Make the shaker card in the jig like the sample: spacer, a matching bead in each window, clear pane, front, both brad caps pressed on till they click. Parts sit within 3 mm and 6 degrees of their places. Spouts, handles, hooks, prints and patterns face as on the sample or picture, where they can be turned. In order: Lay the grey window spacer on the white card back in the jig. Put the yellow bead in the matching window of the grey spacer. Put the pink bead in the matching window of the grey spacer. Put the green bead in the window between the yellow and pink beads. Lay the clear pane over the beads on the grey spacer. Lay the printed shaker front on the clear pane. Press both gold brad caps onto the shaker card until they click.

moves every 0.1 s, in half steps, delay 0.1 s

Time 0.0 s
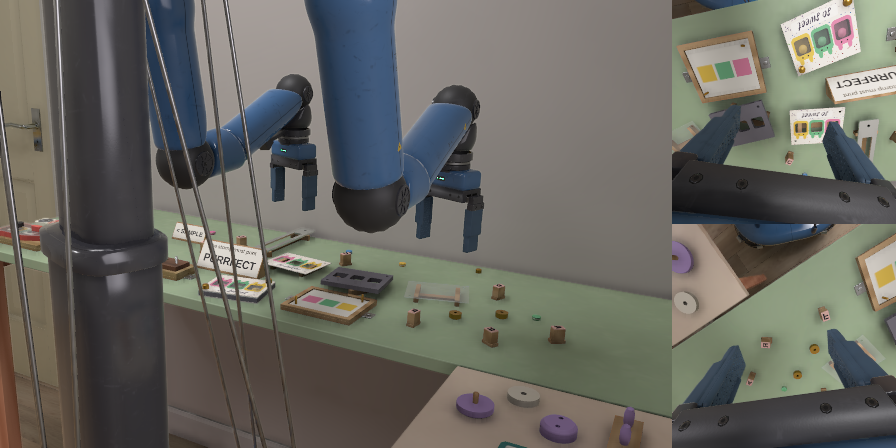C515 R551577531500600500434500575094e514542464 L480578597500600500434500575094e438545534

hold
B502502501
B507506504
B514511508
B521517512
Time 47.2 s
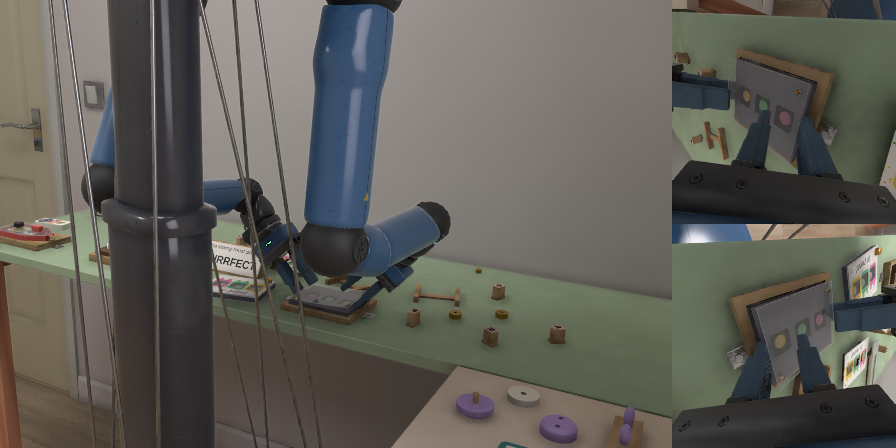C515 R512616566442575531434434535031e503564481 L489617578558575469434566535032e406557535

R503506497 L499500502
R503504497 L498500501
R503502497 L496498501
R505500496 L494498502
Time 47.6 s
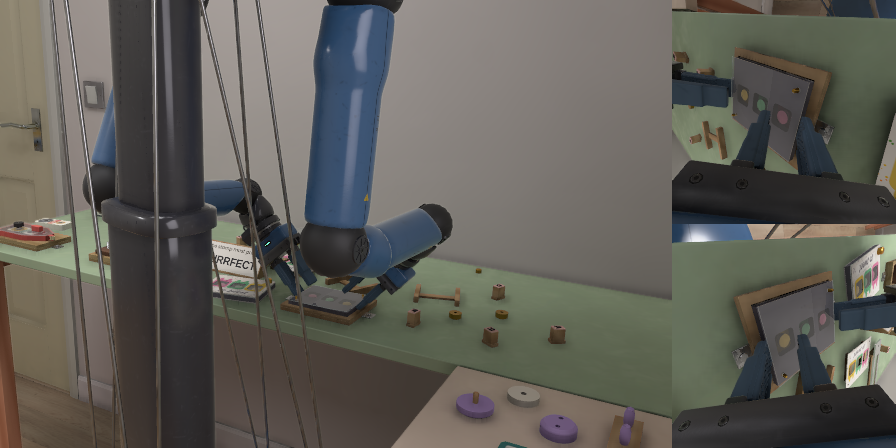C515 R513617565442575531434434535032e503564481 L489617578558575469434566535032e406557535

R505498496 L495498504
hold
L498500501
hold
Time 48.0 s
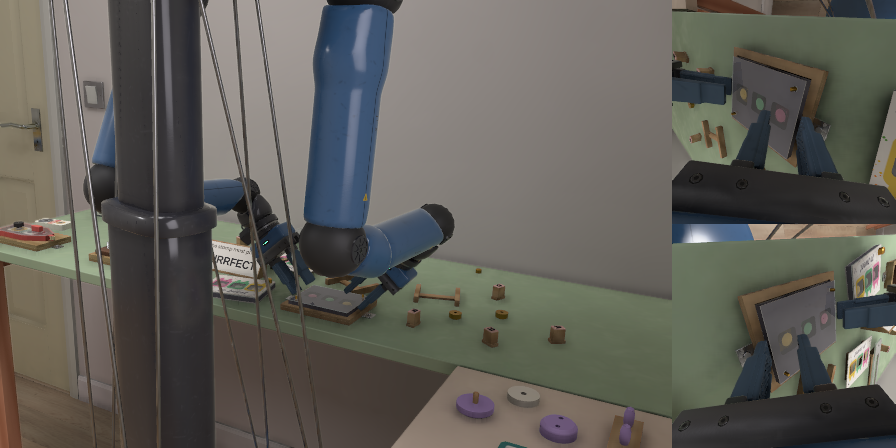C515 R514617565442575531433434535032e502564482 L488617579558575469434566535032e407557534

hold
R497484505500500500482 L500482500500500500482
R494466516 L499464504
R487460541498502499500 L492450523501500504500
R477464565496502495500 L484446546504502505500
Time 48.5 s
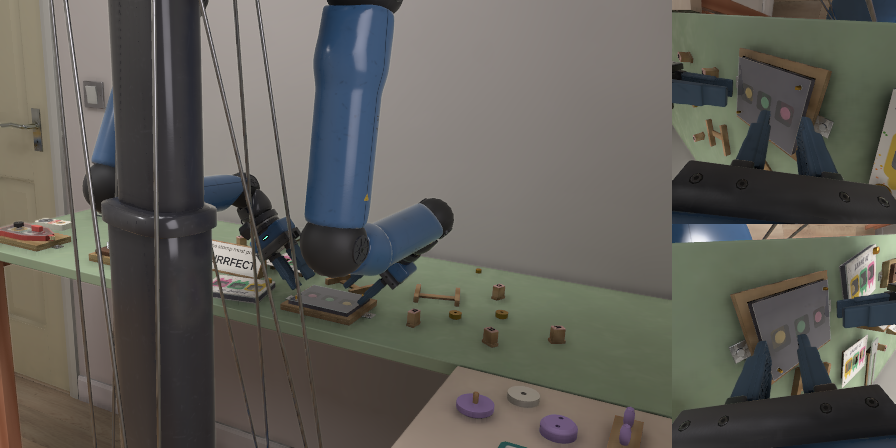C515 R513613566442575531433434535032e503564482 L488613579558575469434566535032e407557533

R471480586496504493500 L476466576504504505500
R466498599496506493500 L470490596504504505500
R466506604496506493500 L466502606504506507500
R464506604496504493500 L466504606504506507500
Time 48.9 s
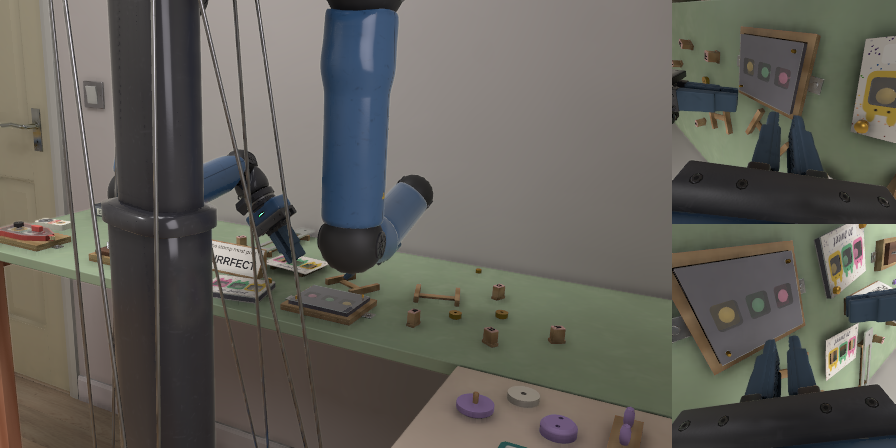C515 R507609584447579530431439539014e510565492 L483605594555578470432562538014e418561538

R464506604496504495500 L466502604502504508500
R466506604496506495500 L466500604504504507500
R468506599498506492500 L466500604504504507500
R470504590498506492500 L466502604504504507500
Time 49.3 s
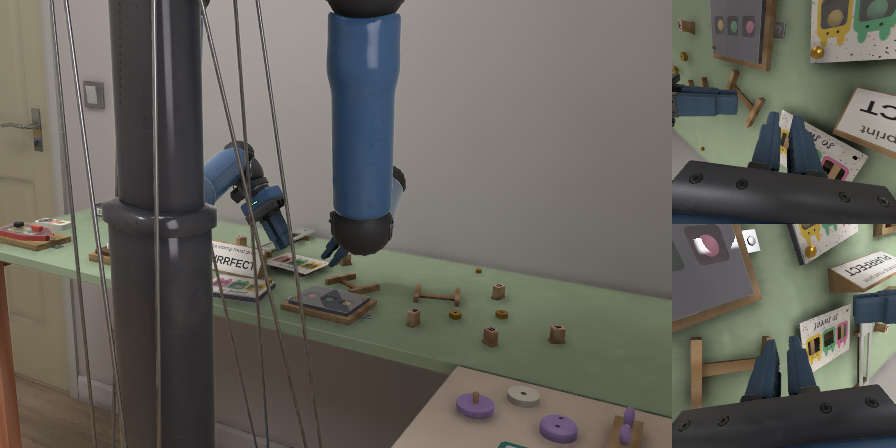C515 R499610607452583529430444544014e514564511 L475606617550581470431558543014e428565557

R476504567498504494500 L466504599504506507500
R486502544499502496500 L471508586504504507500
R494500521 L482520553504502505500
L493530519
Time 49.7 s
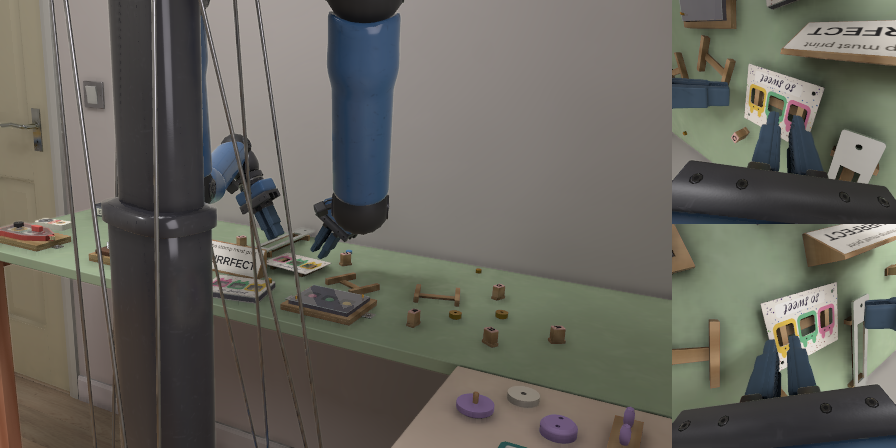C515 R494611622456585529429448547014e513560526 L468607638545584471429554546014e431565576

R501500498 L499520502
L501506498
hold
R501500502
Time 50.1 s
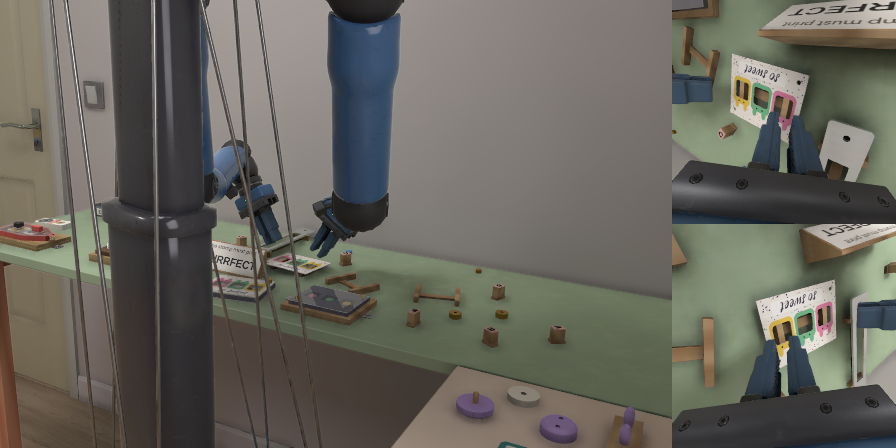C515 R494611623456585529429448547014e513559526 L467611641544585471429553547014e431564579

hold
R502508499 L499508498
R501518498500502500500 L501520498
R501530498 L501532498
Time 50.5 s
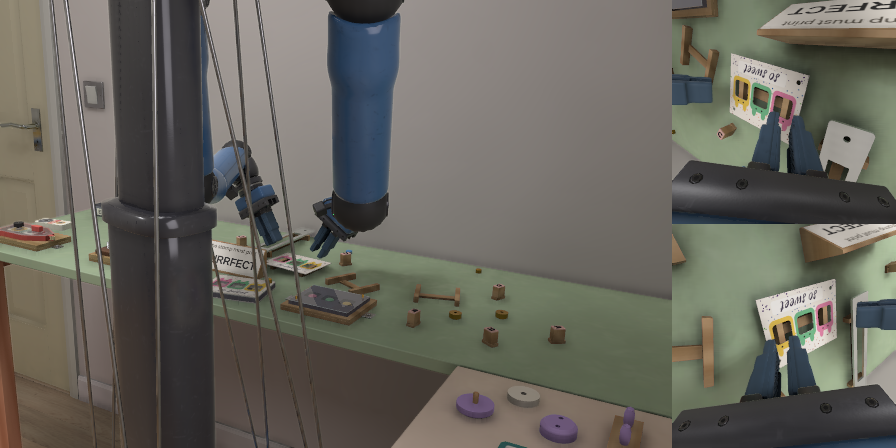C515 R494612623456585529429448547014e513559526 L467612641544585471429553547014e431564578

R501540498 L501538498501502502500
R502534499 L501534498
R502524499 L502524499500500500500
R498512501 L504512499
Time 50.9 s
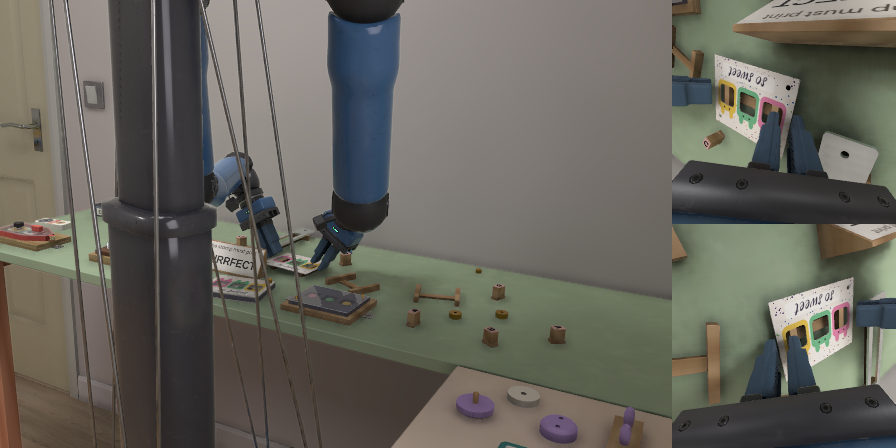C515 R494619623456585529429448547014e513559527 L467619640543585471429552548014e431564578

R495502504 L505502496
R493498504 L505498494
R494498502 L505498496
R496492501 L504490499
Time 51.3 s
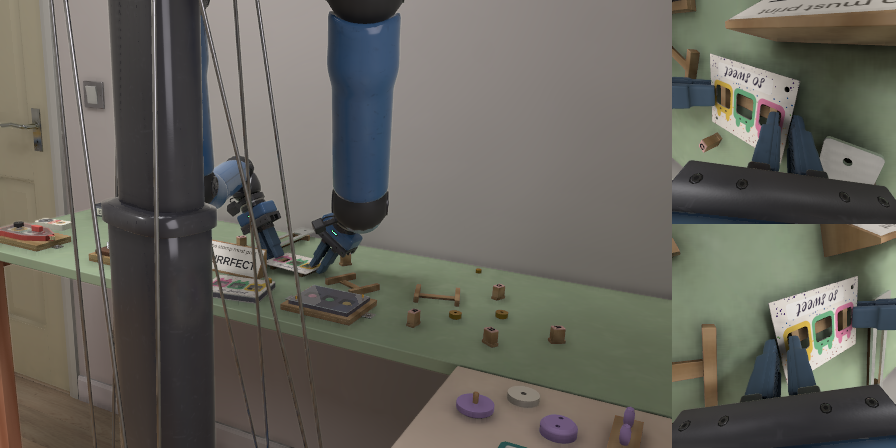C515 R493621624456585529429447547014e513559527 L468621640543585471429552547014e432564578

R498480501 L502480499
R500462500 L501464498
R499446498 L501446498
R502432491 L503430489
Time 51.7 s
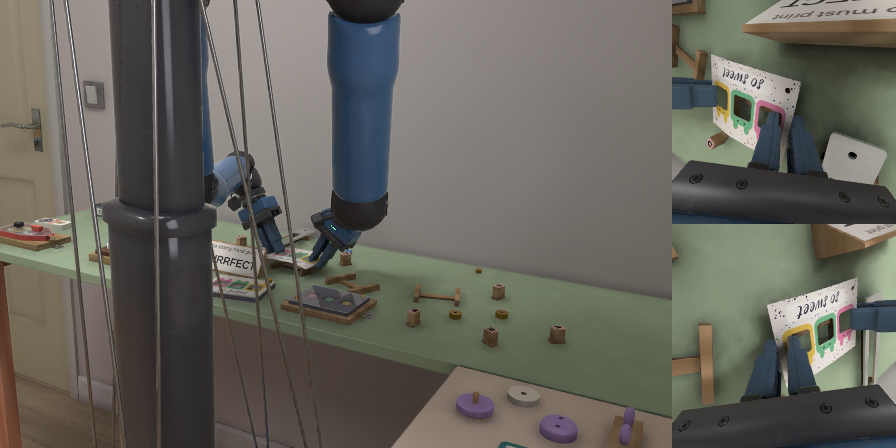C515 R493616624457585529429448547014e513559527 L469617640543585471429552547014e432564577

R506428479500498500500 L508428477500498500500
R518452453500496500500 L516454447500496500500
R528484425498494501500 L525484420499496498500
R531498412499494502500 L529496406499496498500
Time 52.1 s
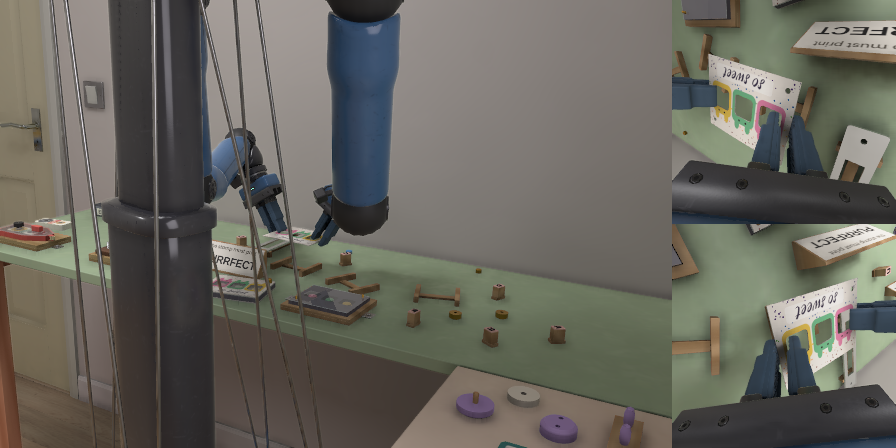C515 R495603619457585529428448546014e513561522 L471603634543586472428552547014e431565572

R532500409501494502500 L531498406500494500500
R531500412500494500500 L529500406498494501500
R531502414500494500500 L528502409498494499500
R531502414500494500500 L530500410
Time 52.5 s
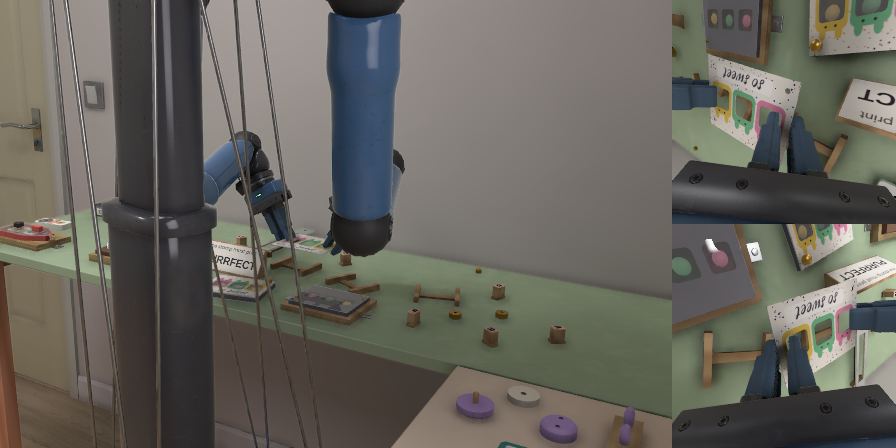C515 R502603599455585527427448543014e513565506 L477603613544586474426551544014e426565554

R531504412500494500500 L529500408499496498500
R531506412 L528504409499496498500
R529512414498496501500 L527510413500496500500
R525528428 L524526426
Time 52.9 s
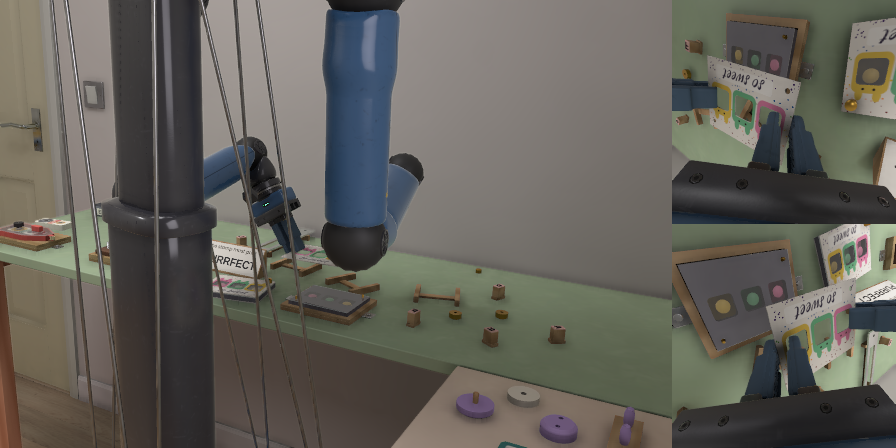C515 R509603580454585526425447540014e510565491 L484603593546585475425552541014e415561540

R519542444 L519540444
R514540461 L514540463
R509528474 L510526476
R505514488 L505512488499500498500
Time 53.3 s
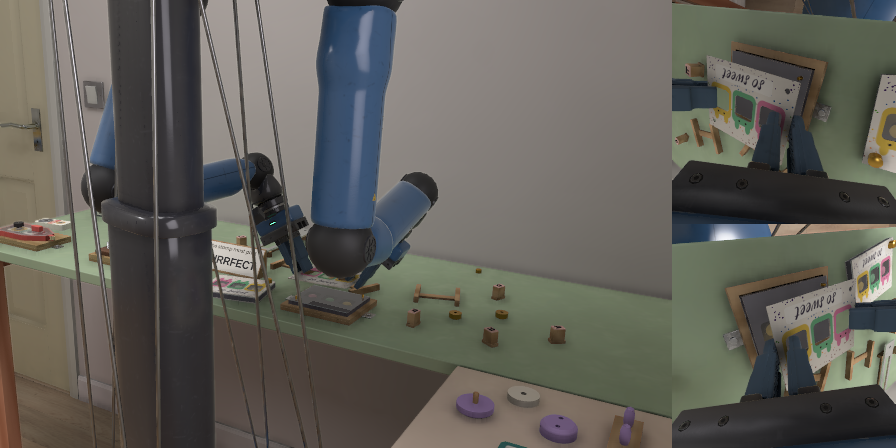C515 R513610567453585524425447540014e505564482 L488610580546586476424552540014e403558539

hold
hold
hold
R501514498 L499514498
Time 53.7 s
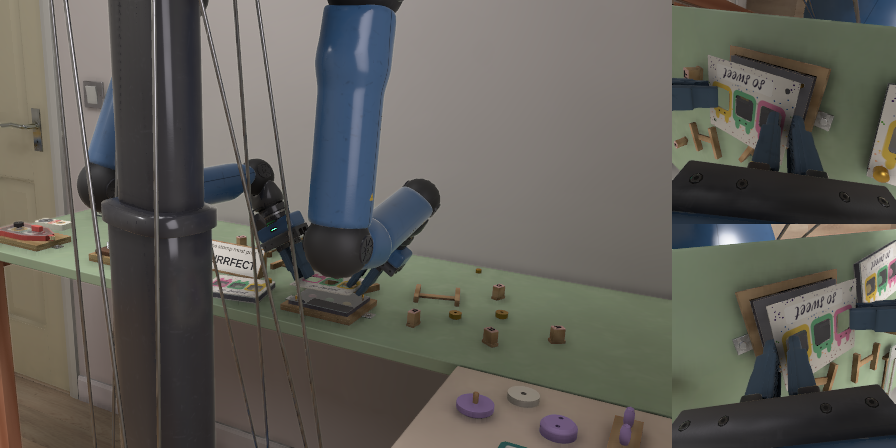C515 R514612566453585524425447540014e504564481 L489612579546585476425552540014e402558540

R501526498 L499526498
R499524498 L499524498
R499516498 L501516498
R499512498 L501512498
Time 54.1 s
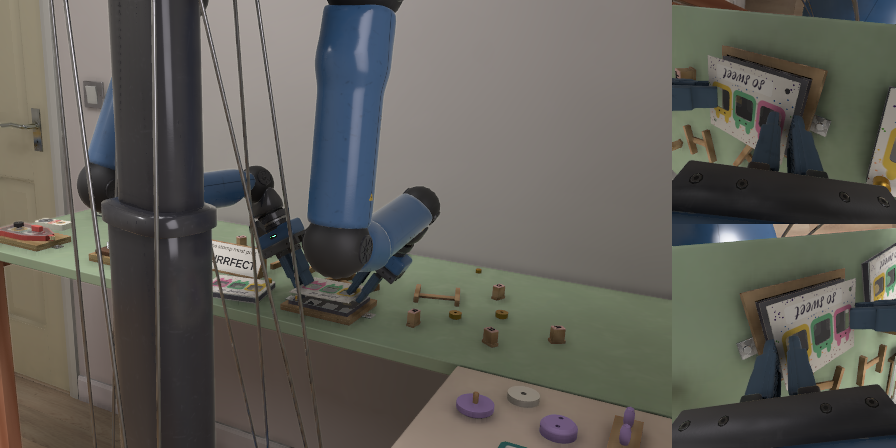C515 R514616565453585524425447540014e504564481 L489616578546585476425552540014e402558540

R502510499 L500510500
R502506499 L499506502
R502502499 L497502503
R504500499 L496502501
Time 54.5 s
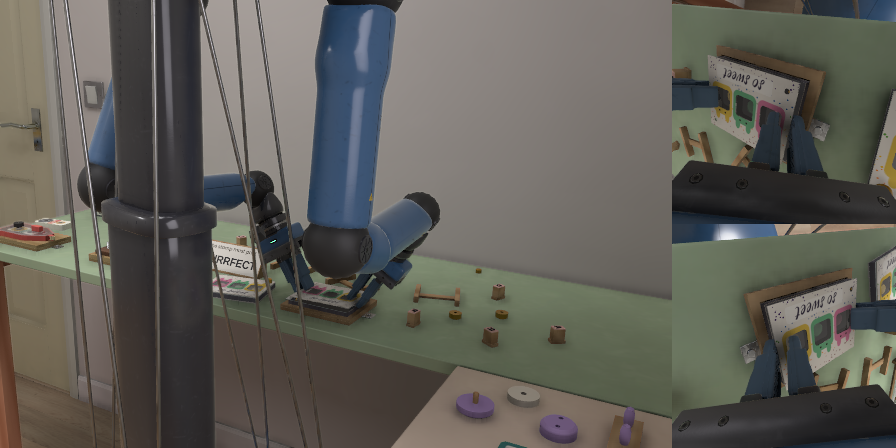C515 R514618565453585524425447540014e504564480 L489618578546585476425552540014e402558540

R504500499 L496502501
R504500499 L494502502
R503500497 L494500502
R505498496 L494498502
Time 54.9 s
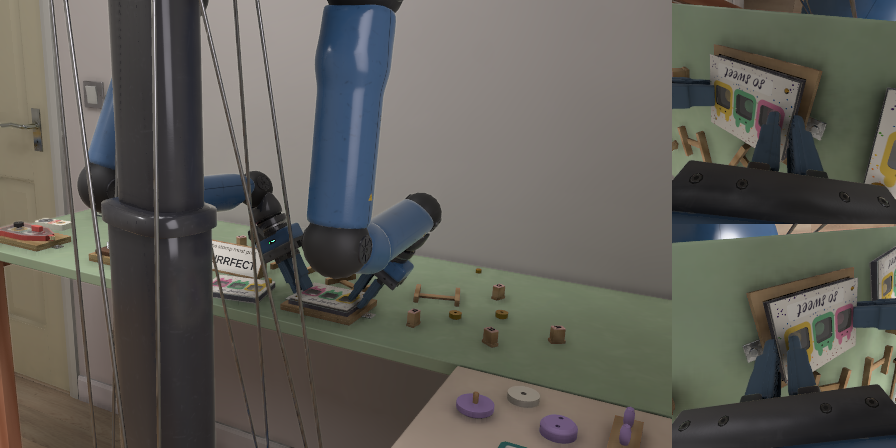C515 R515618565453585524425447540014e504564481 L488619579546585476425552540014e402557539

R505498496 L497498503
hold
L498500501
hold
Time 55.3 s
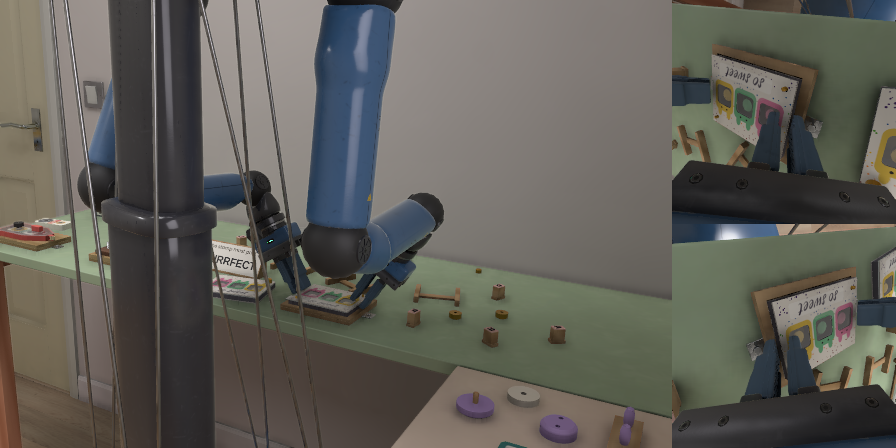C515 R516618564453585524425447540014e503564481 L487618579546585476425552540014e403557539

hold
R500490500 L500490500
R500480500 L500478500
R500468500 L500468500
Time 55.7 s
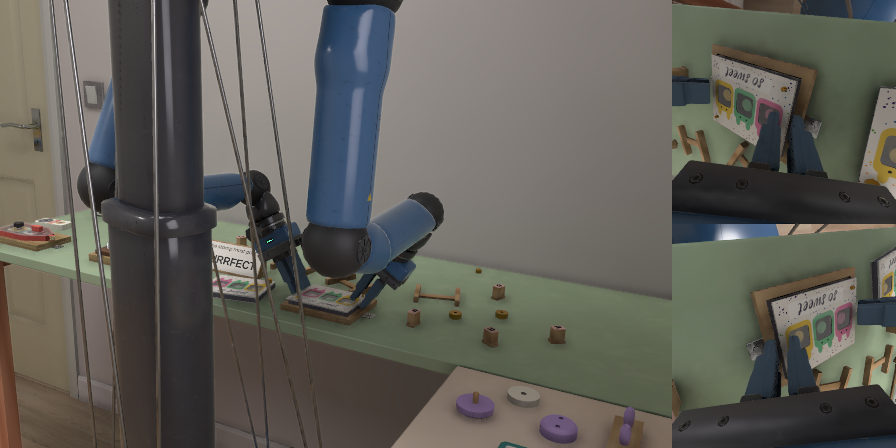C515 R516617564453585524425448540014e504564481 L487618579546585476425552540014e403557538

R500460500 L500462500
R500466500 L499466498
R500476500 L500476500
R500488500 L500488500
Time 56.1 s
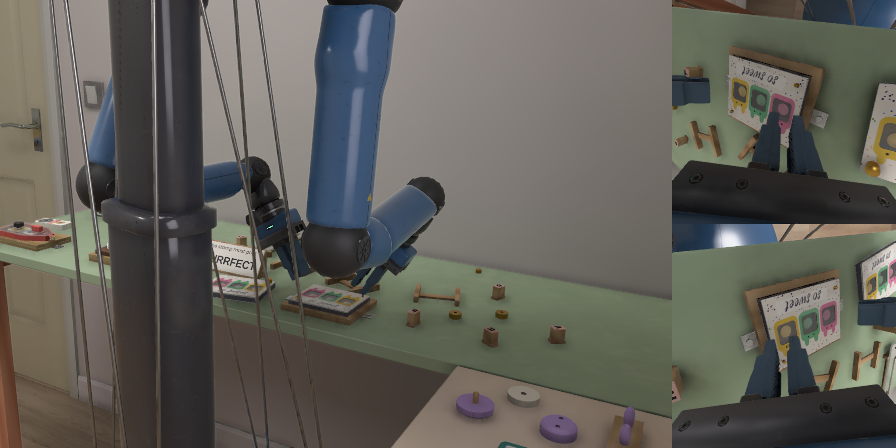C515 R516610564454585524425448540014e503564481 L487610579546585476425552540014e402557538

R500496500
hold
hold
L500498500 B500500504
B500500515
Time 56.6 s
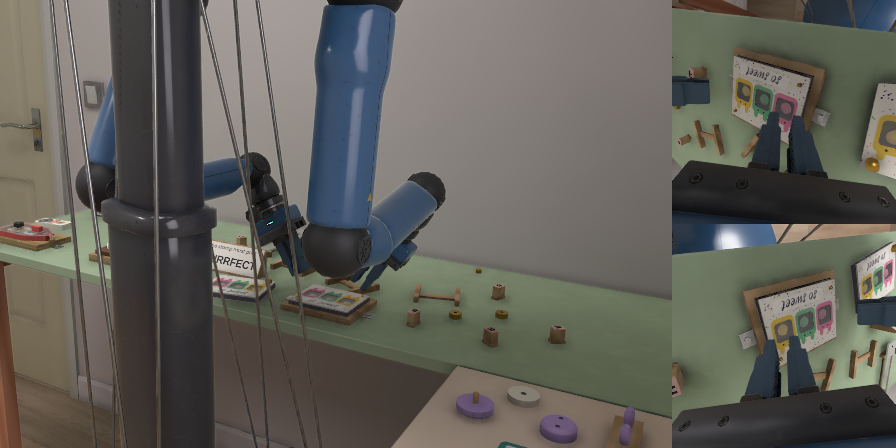C515 R516609564453585524425448540014e504564481 L487609579546585476425552540014e402557538

B500500532
L500500500 B500500547
B500500558
B500500564
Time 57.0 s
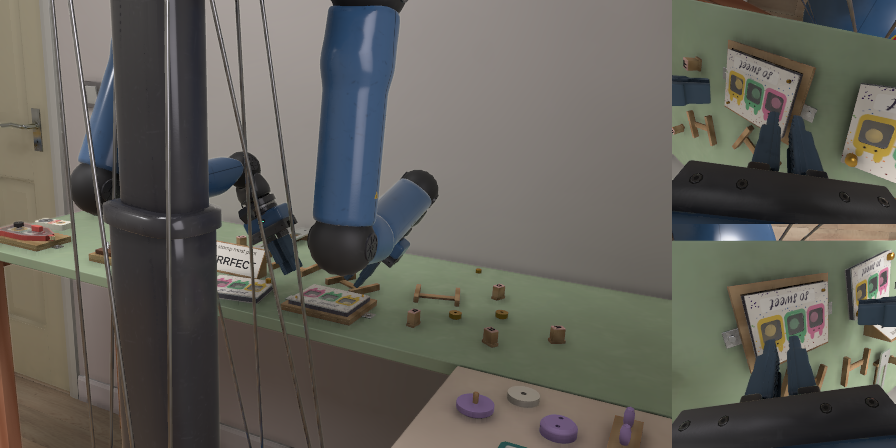C515 R511609569451585520422447533014e506564485 L481609581548585480421552533014e400557533

B500500567
B500500565
B500500558
B500500547
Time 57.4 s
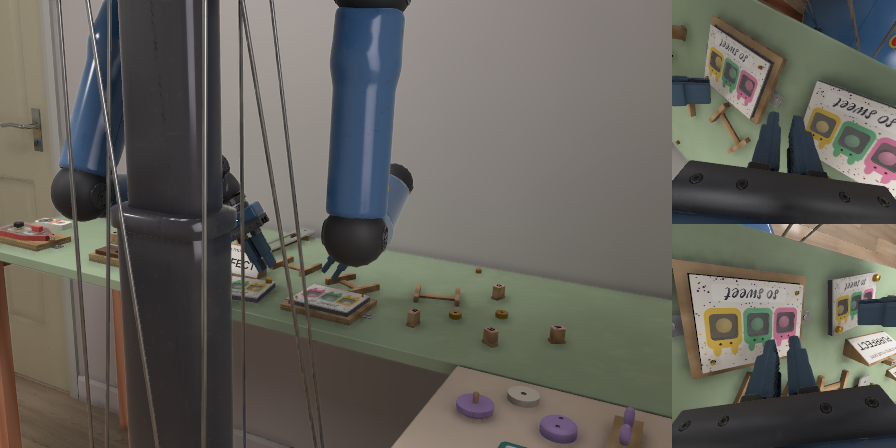C515 R499609579448585510417448517014e511564495 L467609585551585490416552517014e397557521

B500500533
B500500518
hold
hold
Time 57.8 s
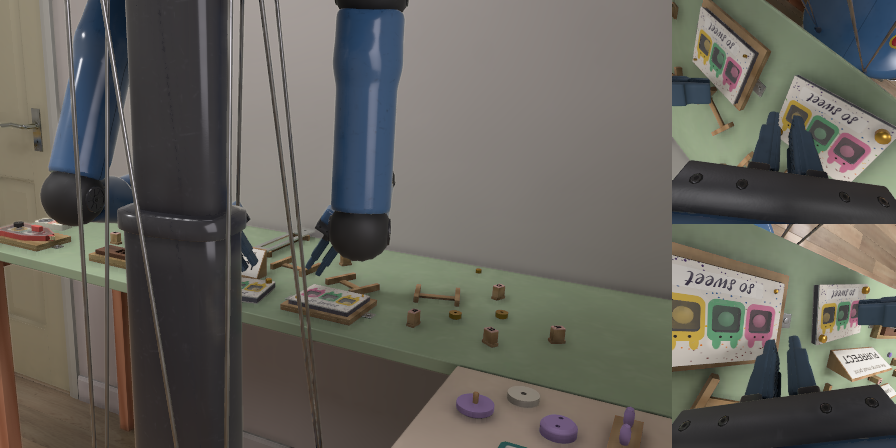C515 R492609583448585504415448508014e513564501 L459609585552585496415552508014e397557515

hold
hold
hold
R515500508499502498518 L486500510501502502518
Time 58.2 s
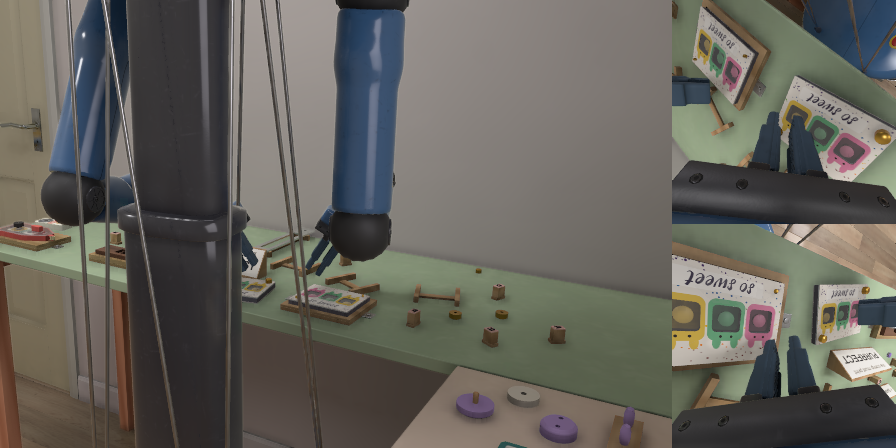C515 R492609583448585504415448508014e513564501 L459609585552585495415552508014e397557515

R534500517498504494500 L469500524502504506500
R559500531495506491500 L447500540505506509500
R581502541494508487500 L431502556506508513500
R593502548494508485500 L420502563506508515500
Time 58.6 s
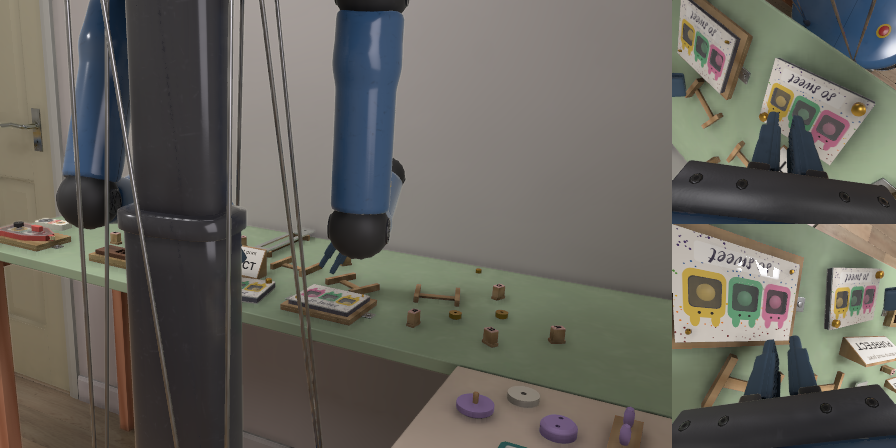C515 R502609588452588504413452512022e513565506 L451609592548588496413548512020e403558516

R596502551494510485500 L413502567506510515500
R599502552493510483500 L410502570506510515500
R600502550493510483500 L410502570505510517500
R600502550495510483500 L411502568505510517500
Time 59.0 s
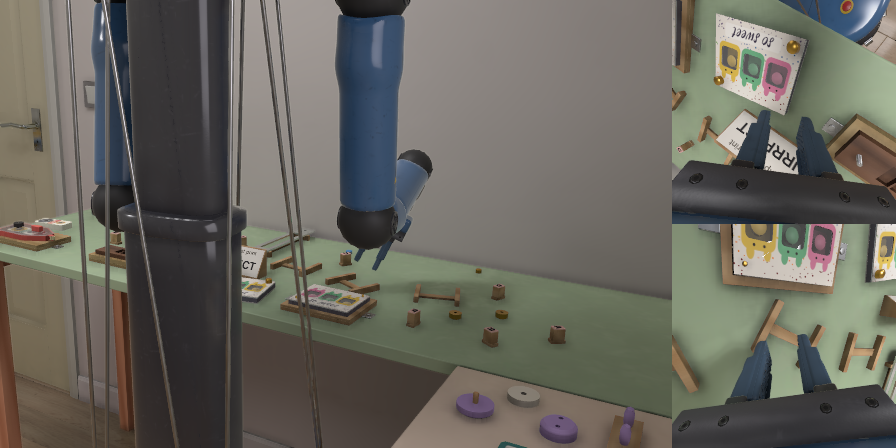C515 R523609599462593503410463520032e516565521 L432609606538592497410538520032e413562527

R598502551495512483500 L411502568505510517500
R598500551496512485500 L411500568505512517500
R601500552496510485500 L412500569505512517500
R601500552497510482500 L410500570505510517500
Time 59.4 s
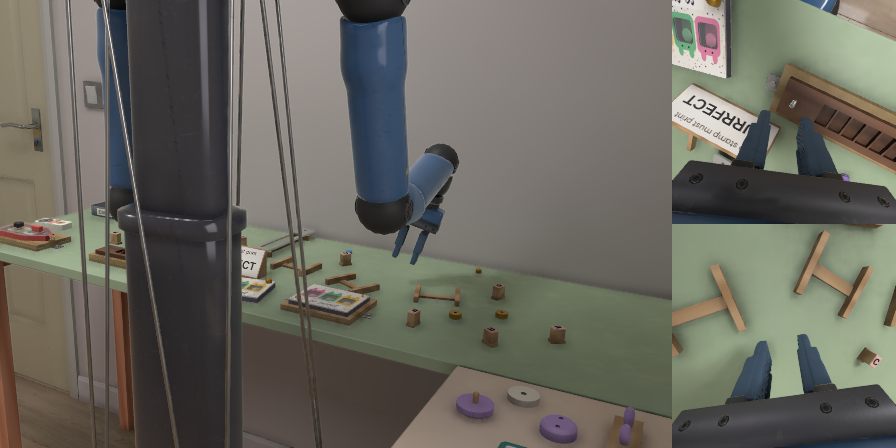C515 R545610610473596502408474529032e524563536 L412609621527596497408526529032e414565543

R599500552497512482500 L410500570505510517500
R598500551497512482500 L409500568503512518500
R600500550497512484500 L411500568503512518500
R600500550497512484500 L412500569505512517500
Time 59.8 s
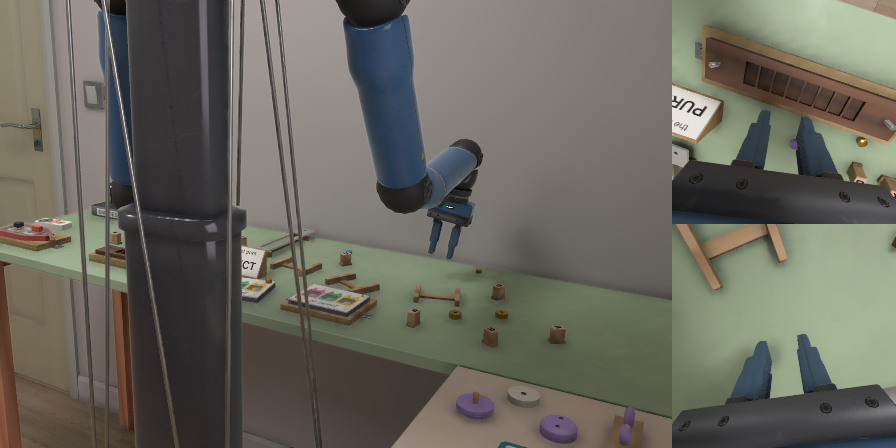C515 R567610621485599501408486538032e534556550 L392610636515599498408514538032e409565560

R598502549499510484500 L414502569503512518500
R586516546499510484500 L422516560503510516500
R571532538499510484500 L435532550502510514500
R542538523499506490500 L461540530503506510500
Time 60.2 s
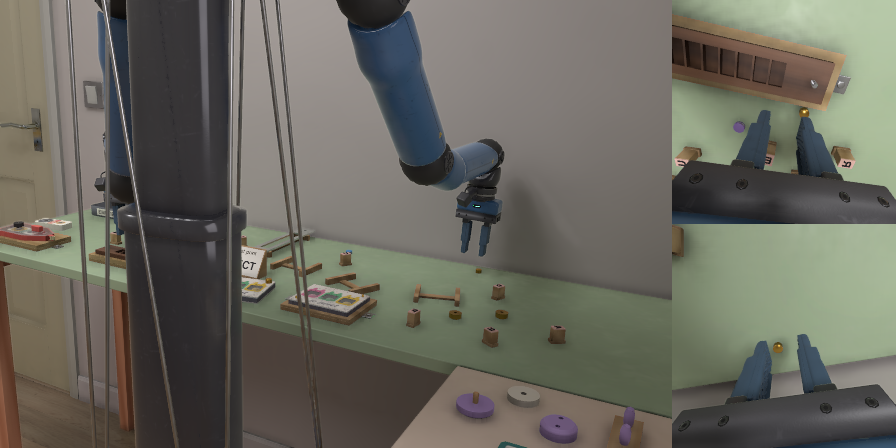C515 R587612632496600500411497545032e545546564 L375612649503600499411503545032e403561575

R515536508501502496500 L483536513
R502522501 L497522503
hold
R500500500
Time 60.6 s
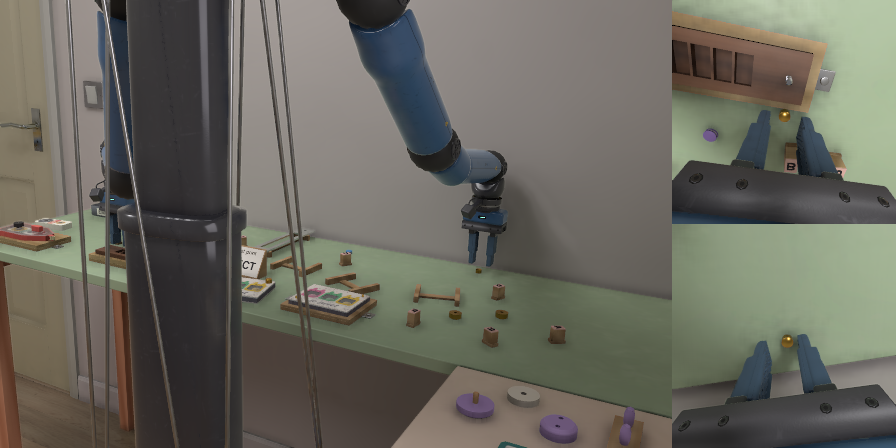C515 R591619634500600500412500547032e549540569 L371619652500600500412501547032e401560578

hold
R498502501
R497510503 L501510502
R497520505 L501520502
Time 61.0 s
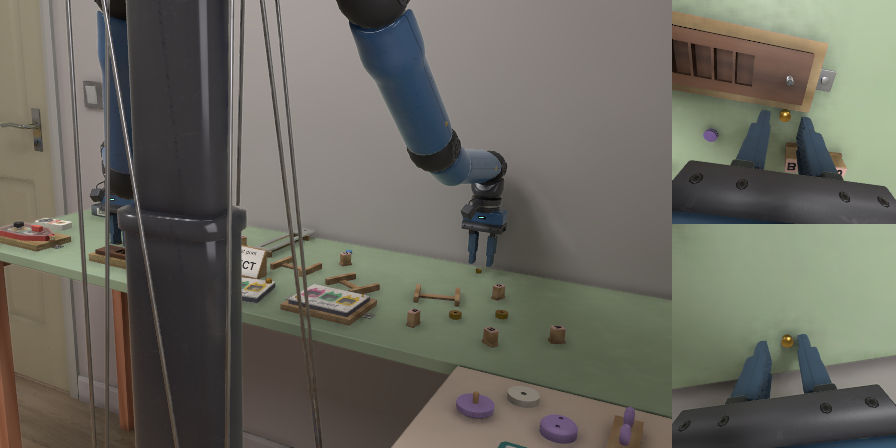C515 R591619634500600500412500547032e549540569 L371619652500600500412500547032e401560578

R499524504 L500524500
R499522502 L500522500
R498514501 L500514500
hold
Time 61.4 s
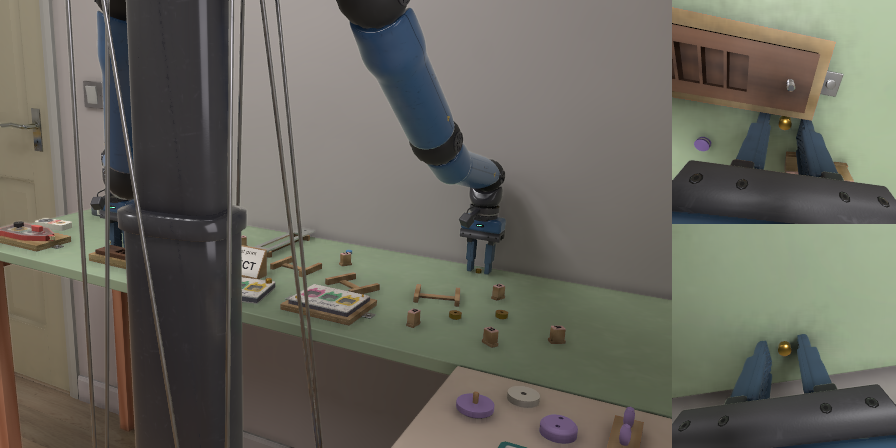C515 R590624635500600500412500547032e550537571 L371624652500600500412500547032e401560578

hold
hold
hold
R500500500500500500468 L500500500500500500468
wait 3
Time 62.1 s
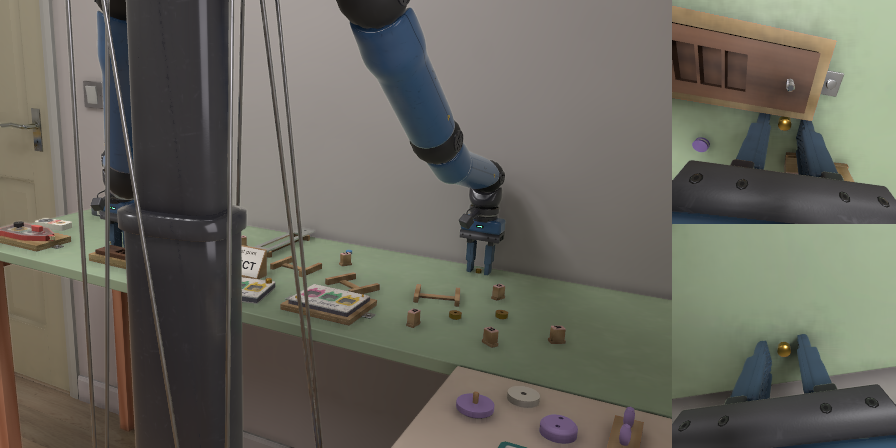C515 R590624635500600500412500547032e550537572 L371624653500600500412500547032e401560579

hold
hold
hold
hold
R500496500 L499496498
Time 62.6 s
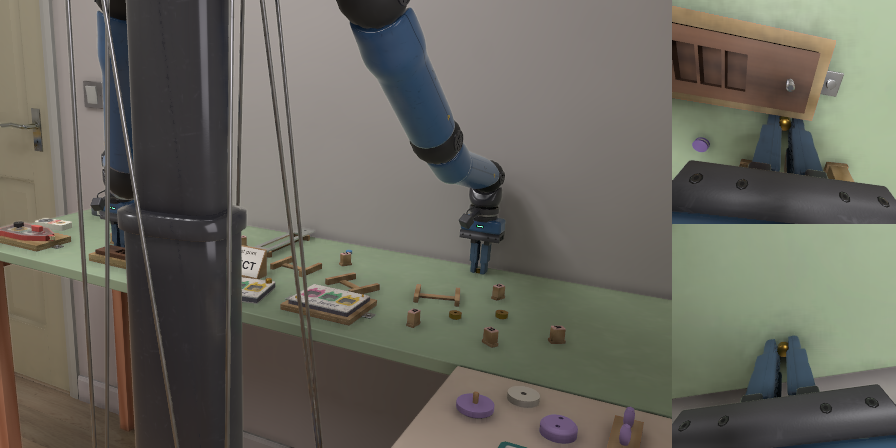C515 R590624635500600500412500547013e550537572 L371624653500600500412500547013e401560579

R497482497 L503482497
R494466493 L507466494
R483448484500494500500 L519448486500504500500
R472436475500488500500 L531436478500508500500
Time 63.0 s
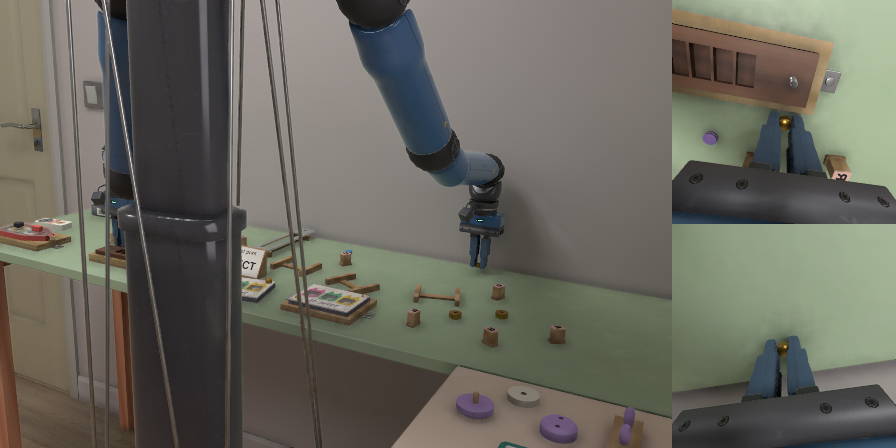C515 R589619634500600500411500546013e548540569 L372619652500600500412500547013e401560578

R450450458500482500500 L550450463500512500500
R431474441498478501500 L570474446498514501500
R419492430498478501500 L585492436498514501500
R416500427498478501500 L589498434500516500500
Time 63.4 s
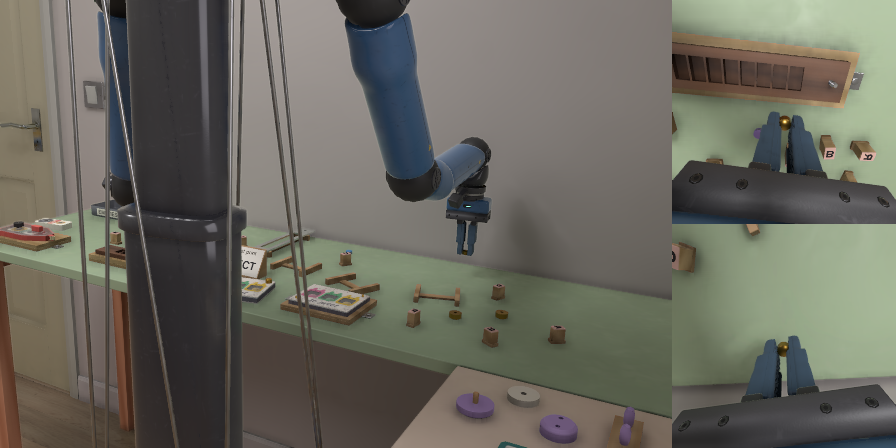C515 R577610624500600500406500534013e539552557 L385610643499600500417499555013e406563569

R414504427499478502500 L587502435499516498500
R415504429501476502500 L587502435499514498500
R415504429500476500500 L588502437499516498500
R415502429498478501500 L588502437499516498500
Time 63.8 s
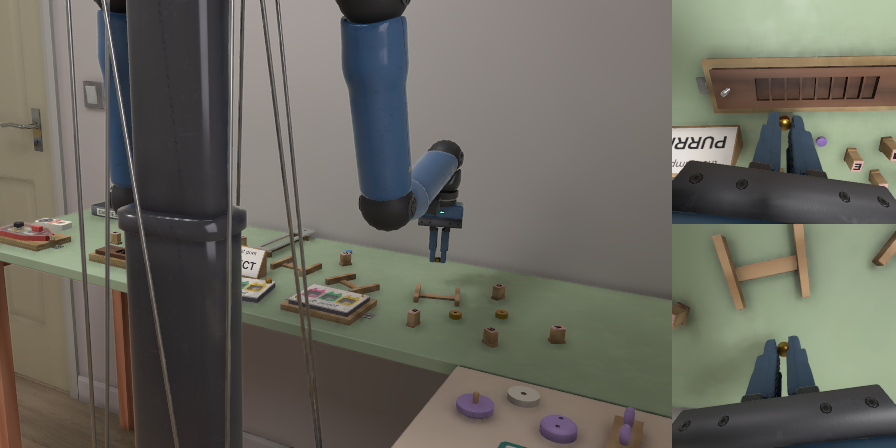C515 R559610608500600501401500517013e526562539 L404610628499600500424499565013e412565552

R415502431498478501500 L587502435499514498500
R417504428499476502500 L587502435499514498500
R417504428501476502500 L590502436499516498500
R417502430500478500500 L590502436499516498500
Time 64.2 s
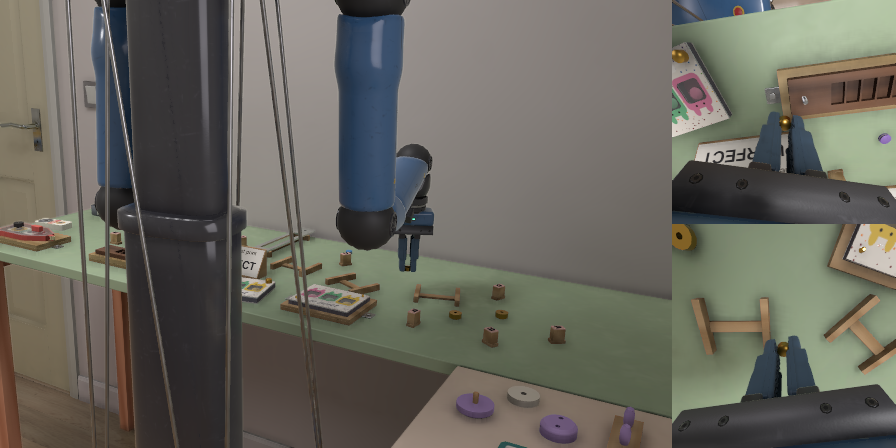C515 R540611592500600500400500499013e516565520 L424610614499600500432499573013e410565538

R418502434498478501500 L587502435499516498500
R423502437499480502500 L587504435499516498500
R439502449501484502500 L590502436499514498500
R458502464501488502500 L590502438498514499500
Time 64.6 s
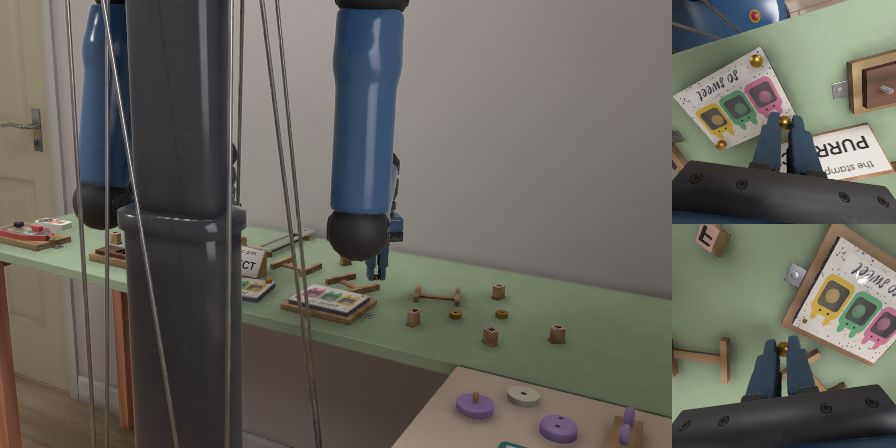C515 R523611578500600500401500483013e512564501 L443611600499600501441499581013e402563532

R478502481 L590502438498516499500
R492500494 L592502438499516498500
R498500501 L592502436499516498500
L590502436498514499500
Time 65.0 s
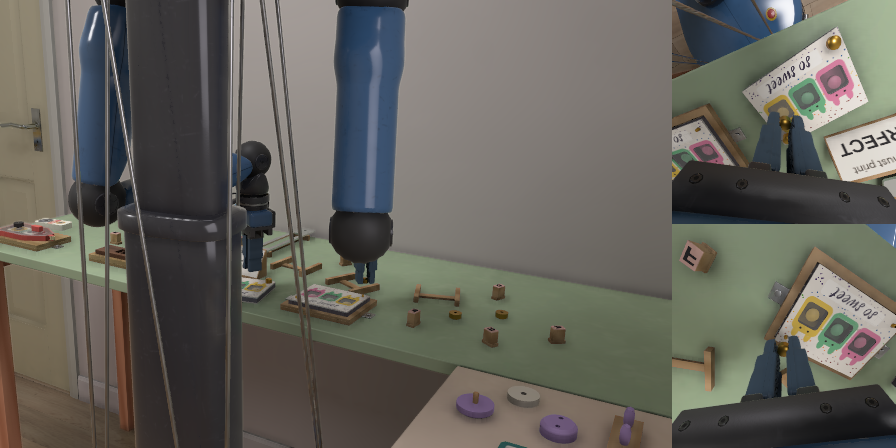C515 R519611574500600500402500480013e513563495 L463611586499600501451499587013e398564539

L586502437498514499500
L583502440499514498500
L570502453500512500500
L549500467498508501500
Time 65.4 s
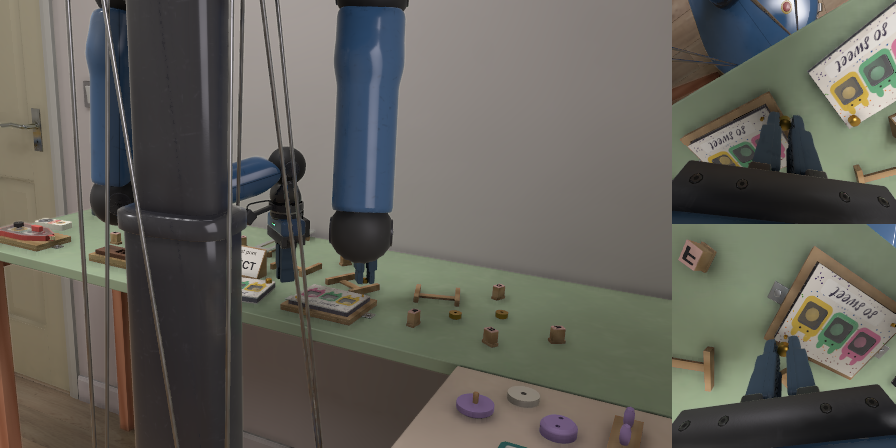C515 R519611574500600500402500480013e513563495 L480611573500600501461499592013e404565547

L528500483
L511500495
L502500499499500498500
hold
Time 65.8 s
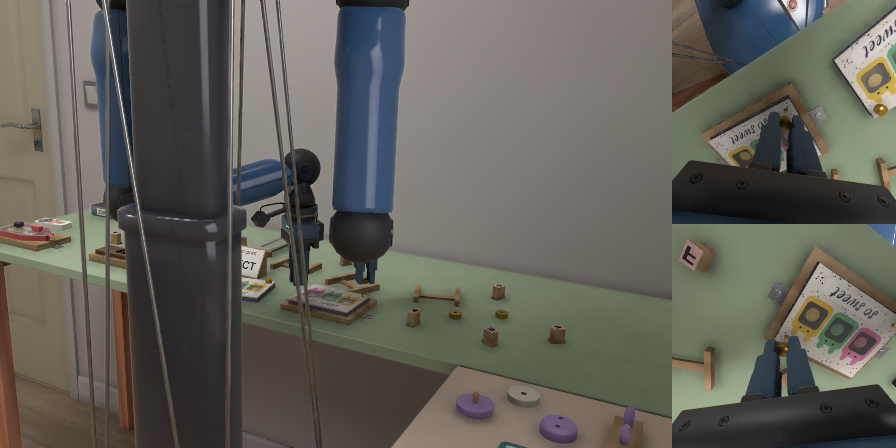C515 R519611574499600500402500480013e513563495 L486611570500600500463500593013e410565549

hold
R500510500
R498524501
R496528501
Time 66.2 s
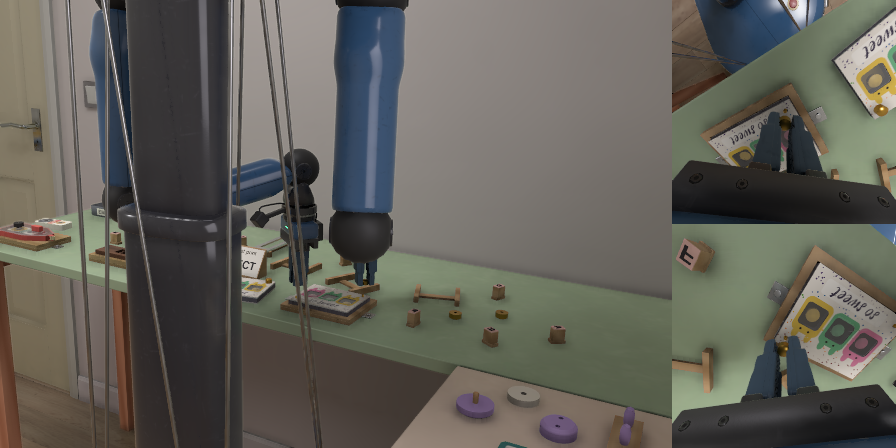C515 R519613574500600500402500480013e513563495 L485611570500600500463500593013e409565549

R496524501
R498518501
R500514500
R500512500
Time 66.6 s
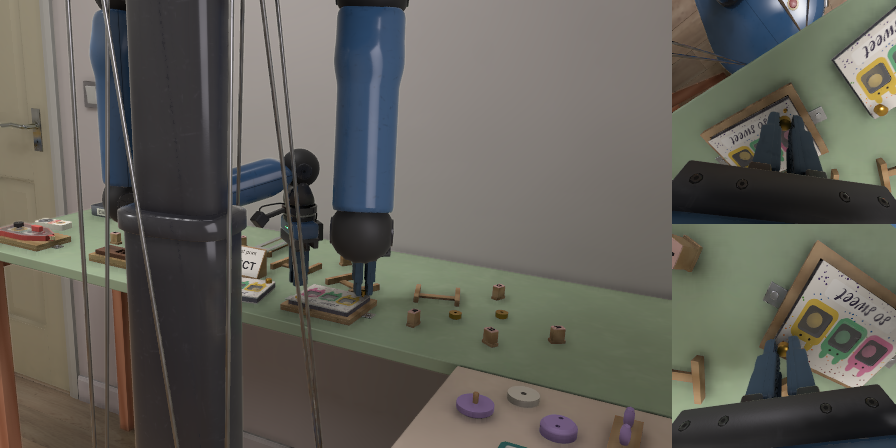C515 R518618574500600500402500480013e513563495 L485611570500600500463500593013e409565549

R500512500
R499514498
R499518498
R499524498
